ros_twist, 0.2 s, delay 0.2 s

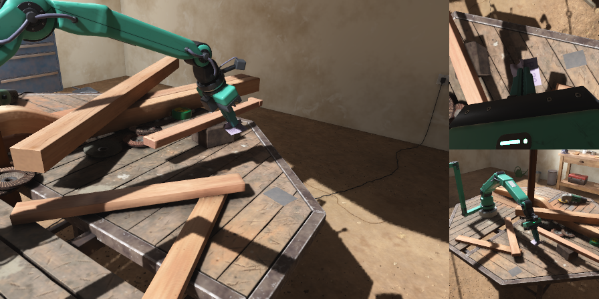R 690 -224 155, 52 -17 -84, -31 -95 0, 2. Camera -50 -668 469, 77 48 -42, 55 -83 5

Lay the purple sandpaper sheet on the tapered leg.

twist: {linear: {x: 0.113, y: 0.206, z: -0.002}, angular: {x: 0.00, y: -0.01, z: 0.27}}
gripper: {position: 0.001}
